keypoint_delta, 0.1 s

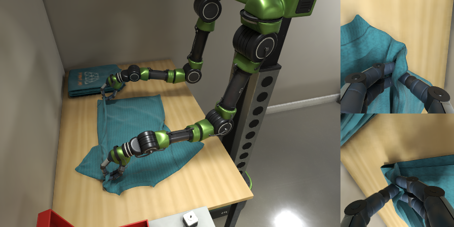R -380 852 1167, -54 81 -21, 84 54 -8, 0, tips 0 -5 144, 12 5 147, -12 4 145. L -256 859 619, -51 83 -21, -84 -54 -9, 0, tips 0 7 145, 12 -9 146, -12 -8 146. Base. Camera 1716, 1 64 77, 100 -1 0

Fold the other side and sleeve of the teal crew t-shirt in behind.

R504505502498499498498499498t500530480i500473483m500476486 L503503502499498499498498499t500468477i500526486m500526486 B500500500
